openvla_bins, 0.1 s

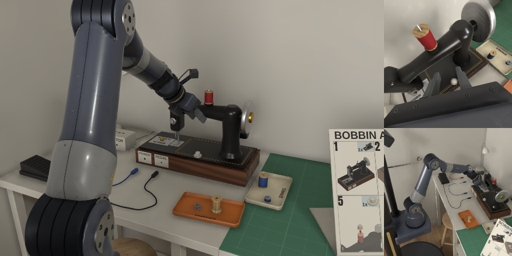R 18 -36 1072, 52 50 69, 67 27 -69, 40. Base. Camera 561, 0 -93 -36

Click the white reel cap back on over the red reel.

128 142 134 128 128 128 92 128 128 128
